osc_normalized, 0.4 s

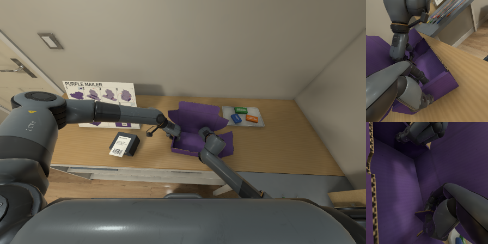R 476 -140 32, 20 -31 -93, 88 46 4, 0, tips 14 37 108, 24 50 109, 6 45 63, -14 43 56. L 463 51 46, 0 -1 -100, 14 99 -1, 0, tips 16 -34 123, 24 -54 122, 6 -45 63, -14 -43 56. Base. Head 0 55. Camera 121 1 710, 58 0 -82, 0 -100 0

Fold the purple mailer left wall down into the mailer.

[0.043, 0.019, -0.005, -0.006, -0.001, 0.141, 0.99, 0.000, 0.000, 0.000, 0.000, 0.000, 0.000, 0.000, 0.000, 0.000, 0.000, 0.000, 0.000, -0.066, 0.000, 0.002, 0.000, 0.005, 0.141, 1.00, 0.000, 0.000, 0.000, 0.000, 0.000, 0.000, 0.000, 0.000, 0.000, 0.000, 0.000, 0.000, 0.000, 0.000, 0.000, 0.000, 0.000]
